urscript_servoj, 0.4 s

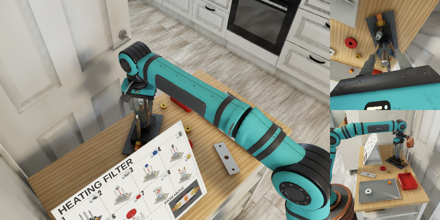R joints -22 18 71 0 91 60, 777 291 163, 0 -1 -100, 62 79 -1, 57. Camera 154 507 893, 59 -30 -75, -45 -89 0
servoj([-0.3876, 0.3078, 1.2392, -0.0051, 1.5947, 1.0531])
rq_move(123)

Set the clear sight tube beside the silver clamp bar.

servoj([-0.3876, 0.3596, 0.9561, -0.0052, 1.8266, 1.0515])
rq_move(153)
